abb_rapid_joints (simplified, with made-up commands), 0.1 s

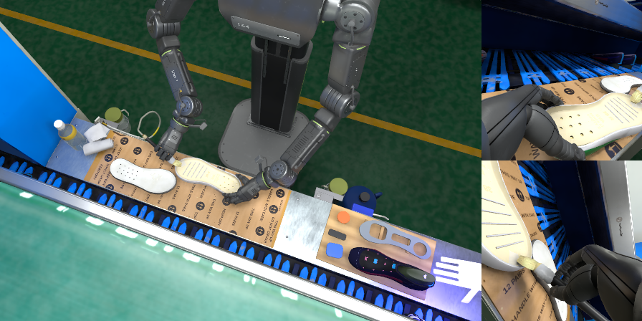R joints -5 34 -40 102 -38 -57 51, 431 -251 70, 29 -47 -84, 96 17 24, 10, tips 13 28 105, 18 52 105, 4 50 105, -10 46 102, -23 47 92. L joints 7 11 -29 67 80 -31 -17, 449 3 26, -13 -75 -65, -98 18 -1, 70, tips 14 2 105, 18 -79 106, 4 -81 106, -10 -80 102, -24 -79 90. Torso joints 853. Base. Camera 781 188 1252, -33 -14 -93, -34 94 -2
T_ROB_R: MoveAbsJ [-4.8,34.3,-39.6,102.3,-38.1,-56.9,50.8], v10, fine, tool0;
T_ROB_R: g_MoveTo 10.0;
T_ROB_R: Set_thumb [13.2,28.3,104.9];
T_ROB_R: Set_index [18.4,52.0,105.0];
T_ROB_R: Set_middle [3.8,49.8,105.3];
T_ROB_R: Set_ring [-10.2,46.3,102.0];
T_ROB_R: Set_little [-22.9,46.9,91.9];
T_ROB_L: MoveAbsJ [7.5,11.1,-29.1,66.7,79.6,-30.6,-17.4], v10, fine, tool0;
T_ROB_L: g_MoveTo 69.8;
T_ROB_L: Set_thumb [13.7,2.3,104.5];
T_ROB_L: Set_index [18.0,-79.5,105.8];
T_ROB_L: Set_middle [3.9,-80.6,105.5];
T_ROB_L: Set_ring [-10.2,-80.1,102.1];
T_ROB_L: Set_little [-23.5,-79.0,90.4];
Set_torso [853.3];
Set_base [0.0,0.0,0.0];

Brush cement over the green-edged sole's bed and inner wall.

T_ROB_R: MoveAbsJ [-2.9,32.7,-39.6,100.5,-37.3,-57.2,49.8], v80, fine, tool0;
T_ROB_R: g_MoveTo 0.0;
T_ROB_R: Set_thumb [10.3,48.2,97.0];
T_ROB_R: Set_index [17.4,39.1,100.2];
T_ROB_R: Set_middle [3.1,46.9,103.7];
T_ROB_R: Set_ring [-9.6,41.5,99.8];
T_ROB_R: Set_little [-22.9,46.8,91.8];
T_ROB_L: MoveAbsJ [7.8,11.0,-29.1,66.1,80.2,-31.1,-17.8], v30, fine, tool0;
T_ROB_L: g_MoveTo 55.2;
T_ROB_L: Set_thumb [13.3,-13.0,105.5];
T_ROB_L: Set_index [17.9,-70.8,106.7];
T_ROB_L: Set_middle [4.0,-76.6,105.5];
T_ROB_L: Set_ring [-9.6,-77.4,102.0];
T_ROB_L: Set_little [-27.4,-79.1,90.7];
